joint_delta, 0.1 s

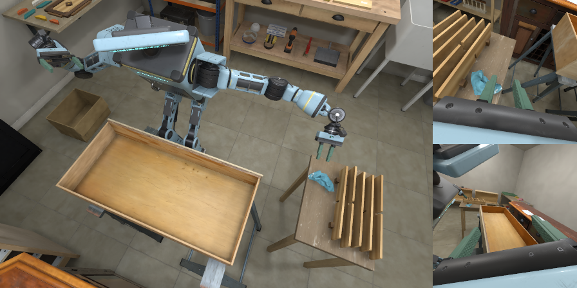R joints 44 54 38 130 -50 72 -43, 352 -291 437, 36 93 -7, 85 -29 43, 110. L joints 146 116 -99 40 -60 74 -74, 182 887 160, 77 9 -64, 12 -99 1, 35. Torso joints 360. Base. Camera 826 576 1093, -48 -17 -86, -37 93 2

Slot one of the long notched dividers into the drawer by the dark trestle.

R502502497503499496502500 L505494495486502503493500 B498521494
